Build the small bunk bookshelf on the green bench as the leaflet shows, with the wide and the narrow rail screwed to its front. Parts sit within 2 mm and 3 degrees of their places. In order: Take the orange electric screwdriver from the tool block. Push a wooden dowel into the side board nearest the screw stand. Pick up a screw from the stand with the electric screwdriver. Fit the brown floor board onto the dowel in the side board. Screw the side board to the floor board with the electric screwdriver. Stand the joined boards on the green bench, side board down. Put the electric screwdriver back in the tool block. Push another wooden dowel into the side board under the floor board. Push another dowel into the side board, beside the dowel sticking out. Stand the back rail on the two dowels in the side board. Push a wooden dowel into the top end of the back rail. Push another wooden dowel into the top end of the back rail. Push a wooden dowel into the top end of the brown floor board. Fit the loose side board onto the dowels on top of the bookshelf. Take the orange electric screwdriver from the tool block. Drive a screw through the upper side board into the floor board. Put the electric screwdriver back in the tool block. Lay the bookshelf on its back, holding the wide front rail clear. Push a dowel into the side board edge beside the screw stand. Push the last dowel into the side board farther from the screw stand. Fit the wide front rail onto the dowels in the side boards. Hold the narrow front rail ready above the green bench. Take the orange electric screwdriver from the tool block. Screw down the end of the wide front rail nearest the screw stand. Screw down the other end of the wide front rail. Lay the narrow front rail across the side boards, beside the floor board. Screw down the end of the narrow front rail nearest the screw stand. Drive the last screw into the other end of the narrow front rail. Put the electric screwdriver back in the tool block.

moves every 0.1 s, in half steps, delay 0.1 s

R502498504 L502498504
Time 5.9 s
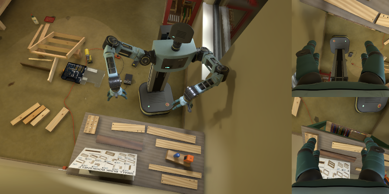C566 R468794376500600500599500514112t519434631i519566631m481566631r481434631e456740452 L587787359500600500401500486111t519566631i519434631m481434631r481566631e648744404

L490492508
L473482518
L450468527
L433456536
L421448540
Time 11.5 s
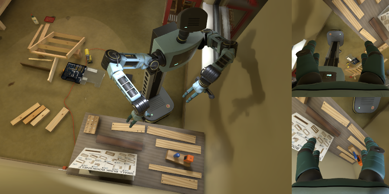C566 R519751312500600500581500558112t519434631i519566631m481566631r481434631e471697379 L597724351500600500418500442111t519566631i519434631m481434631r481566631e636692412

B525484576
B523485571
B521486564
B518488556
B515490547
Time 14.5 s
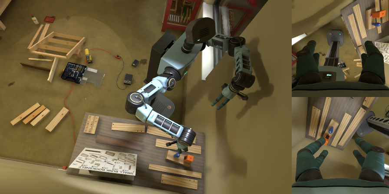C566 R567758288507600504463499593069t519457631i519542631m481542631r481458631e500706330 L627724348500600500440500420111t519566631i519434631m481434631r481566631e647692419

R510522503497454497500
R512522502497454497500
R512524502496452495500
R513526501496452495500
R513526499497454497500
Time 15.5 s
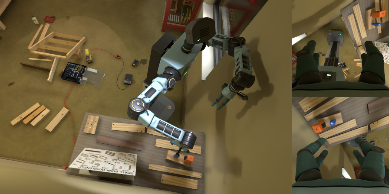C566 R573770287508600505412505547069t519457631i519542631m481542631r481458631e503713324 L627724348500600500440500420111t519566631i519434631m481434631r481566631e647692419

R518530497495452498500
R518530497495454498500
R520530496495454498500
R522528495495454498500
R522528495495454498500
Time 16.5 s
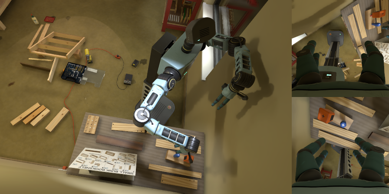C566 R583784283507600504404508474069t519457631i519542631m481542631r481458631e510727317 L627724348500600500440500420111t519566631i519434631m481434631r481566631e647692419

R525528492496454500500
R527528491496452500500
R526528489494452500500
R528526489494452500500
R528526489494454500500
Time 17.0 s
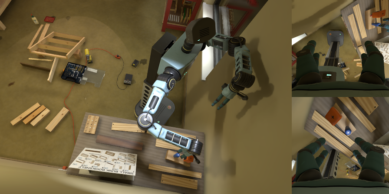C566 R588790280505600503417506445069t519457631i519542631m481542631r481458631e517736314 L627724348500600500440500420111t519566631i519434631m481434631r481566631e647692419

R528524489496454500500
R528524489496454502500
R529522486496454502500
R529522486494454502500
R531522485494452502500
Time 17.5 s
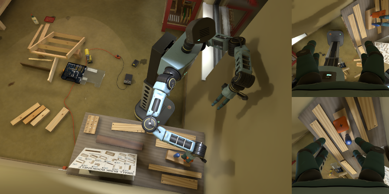C566 R594796276504600503441504419069t519457631i519542631m481542631r481458631e525744312 L627724348500600500440500420111t519566631i519434631m481434631r481566631e647692419

R531520485494452502500
R531518485497452503500
R530516484497454503500
R528514484497460503500
R525510488496466502500
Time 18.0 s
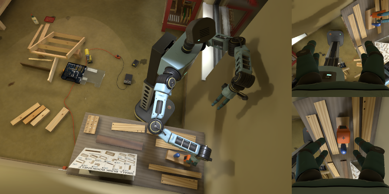C566 R601800272500600501472501404069t519457631i519542631m481542631r481458631e534749311 L627724348500600500440500420111t519566631i519434631m481434631r481566631e647692419

R515506494496478502500
hold
hold
hold
hold
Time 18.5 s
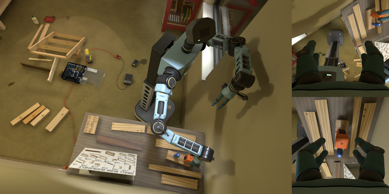C566 R602801271500600500482500402069t519457631i519542631m481542631r481458631e537749310 L627723348500600500440500420111t519566631i519434631m481434631r481566631e647692419

hold
hold
hold
R499496507
hold
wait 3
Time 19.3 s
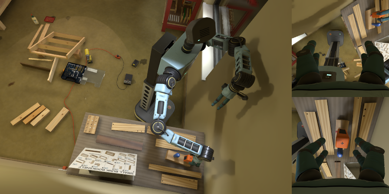C566 R602801271500600500481500402069t519457631i519542631m481542631r481458631e536749310 L627724348500600500440500420111t519566631i519434631m481434631r481566631e647692419

R496520500498510501500
R491540495496520502500
R491560495496522502500
R495568498
R497572503
R497570503
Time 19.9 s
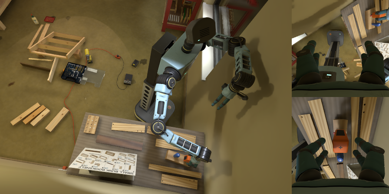C566 R601813270499600499471498404069t519457631i519542631m481542631r481458631e537753312 L627724348500600500440500420111t519566631i519434631m481434631r481566631e647692419

R499560503
R500548504
R499536503
R499526503
R499516503
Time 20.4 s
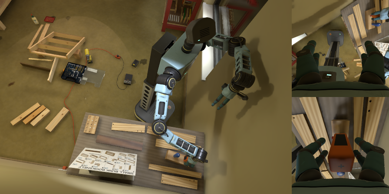C566 R601824270499600499471498404069t519457631i519542631m481542631r481458631e538756313 L627724348500600500440500420111t519566631i519434631m481434631r481566631e647692419

hold
hold
hold
Rt500505500i500496500m500496500r500504500
hold
Ri500496500m500496500r500504500
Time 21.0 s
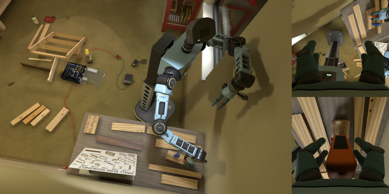C566 R601825270499600498471498404065t519459631i519541632m481541632r481459632e539757313 L627724348500600500440500420111t519566631i519434631m481434631r481566631e647692419

Rt500505500i500496500m500496500r500504500
Rt500505500i500495500m500495500r500505500
Rt500505500
Rt500505500i500495500m500495500r500505500
Rt500505500i500495500m500495500r500505500
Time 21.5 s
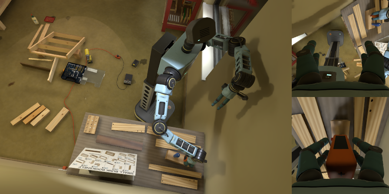C566 R601825270499600498471498404052t519467631i519535632m481535632r481465632e539757313 L627724348500600500440500420111t519566631i519434631m481434631r481566631e647692419

Rt500505500i500495500m500495500r500505500
Rt500505500i500495500m500495500r500505500
Rt500505500i500494500m500494500r500506500
Rt500506500i500494500m500494500r500506500
Rt500501500i500499500m500497500r500506500
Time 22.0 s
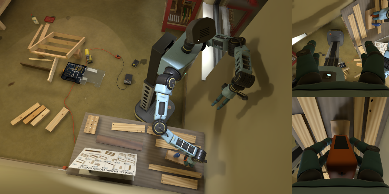C566 R601825270499600498471498404039t519473632i519529632m481528632r481472632e539757313 L627724348500600500440500420111t519566631i519434631m481434631r481566631e647692419

Rt500509497i500485496m500486496r500514496
Rt500527489i500459481m500460481r500538482
Rt500540477i500444459m500445459r500554460
Rt500542473i500442451m500443451r500556452
R500496504t500541474m500444452
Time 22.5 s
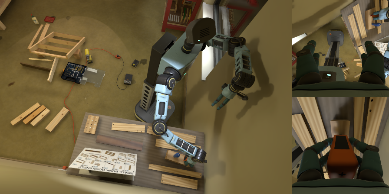C566 R601825270499600498471498404034t519477630i519527631m481525631r481475631e539757313 L627724348500600500440500420111t519566631i519434631m481434631r481566631e647692419

Rt499539475i500442450
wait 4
R500494504
hold
hold
R500466504
R500436504
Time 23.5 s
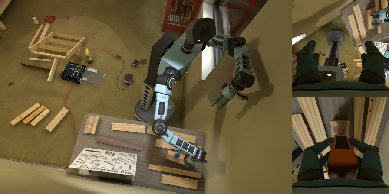C566 R601824270498600498471498404034t519478630i519527631m481525631r481476631e538756313 L627724348500600500440500420111t519566631i519434631m481434631r481566631e647692419

R500402504
R498382505
R496372510
R487374516
R479392523
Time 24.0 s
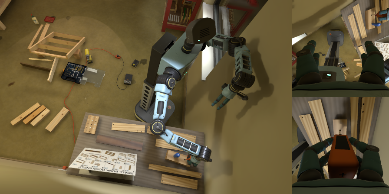C566 R601801271499600498471498404034t519478630i519527631m481525631r481476631e534749311 L627724348500600500440500420111t519566631i519434631m481434631r481566631e647692419

R473414528
R479446523
R487470516
hold
R500496504t499539476
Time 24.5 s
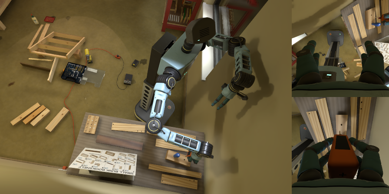C566 R597790275499600498471498404034t519478630i519527631m481525631r481476631e530744310 L627723348500600500440500420111t519566631i519434631m481434631r481566631e647692419

hold
hold
hold
hold
R497496503
hold
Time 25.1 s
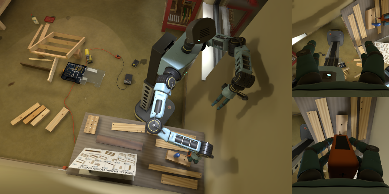C566 R597790274499600498471498404034t519478630i519527631m481525631r481476631e530744310 L627724348500600500440500420111t519566631i519434631m481434631r481566631e647692419

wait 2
B500500499
B500499495
B499498488
B499497482
B499496476
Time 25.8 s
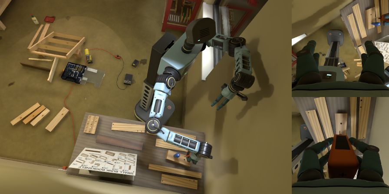C566 R593790274499600498469498405034t519478630i519527631m481525631r481476631e525744311 L625724347500600500438500422111t519566631i519434631m481434631r481566631e646692416

R497498503t499539477i501442449 B499495470
B498493464
B498492458
B498492453
B497492448
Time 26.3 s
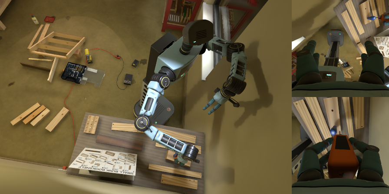C566 R566791269499600499455498411034t519478630i519527631m481525631r481476631e506744316 L608724337500600500427500432111t519566631i519434631m481434631r481566631e640692403

B497490443
B497489439
B497489435
B496488430
B496487426
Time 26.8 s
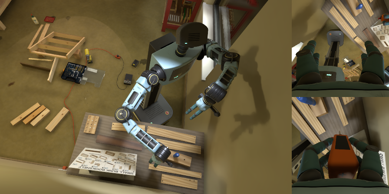C566 R528791270498600499438498422034t519478630i519527631m481525631r481476631e475744331 L584724328500600500415500448111t519566631i519434631m481434631r481566631e626692384

B496487423
B496486421
B495486419
B495486417
B495485415
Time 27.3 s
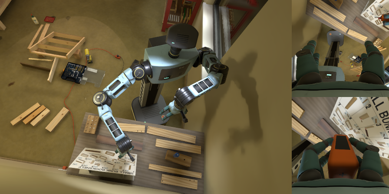C566 R476791285498600500418498443034t519478630i519527631m481525631r481476631e443744359 L546724324500600500403500475111t519566631i519434631m481434631r481566631e603692366

R502494506 B495485413
B495485413
B495485413
B495485413
B495485413
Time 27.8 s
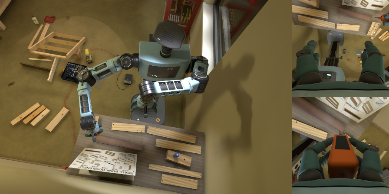C566 R427791318498600500404498472034t519478630i519527631m481525631r481476631e419744398 L505724332500600500400500507111t519566631i519434631m481434631r481566631e572692354

Rt499538478i501442449m501445452r501555452 B496486415
B496486417
B495486418
B495486420
B496487424
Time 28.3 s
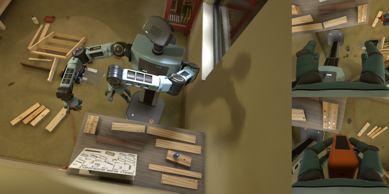C566 R392791363498600501400498503034t519477630i519527631m481525631r481476631e408744442 L471724353500600500407500537111t519566631i519434631m481434631r481566631e541692352

B496487427
B496488431
B497489434
B497490439
B497490443
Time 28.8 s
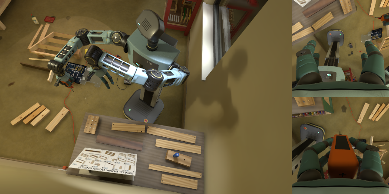C566 R373791412498600501405498531034t519477630i519527631m481525631r481476631e410744478 L446724380500600500421500562111t519566631i519434631m481434631r481566631e516692358

B497491449
B498492453
B498493459
B498494464
B499495471
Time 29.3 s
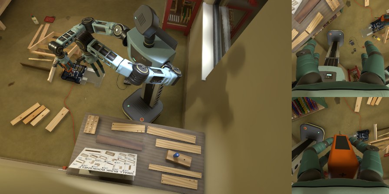C566 R369791440499600501411498545034t519477630i519527631m481525631r481476631e417744501 L436724397500600500432500573111t519566631i519434631m481434631r481566631e501692365

B499496476
B499497482
B499498489
B500499495
Rt499538479i501443448m501445452r501555451
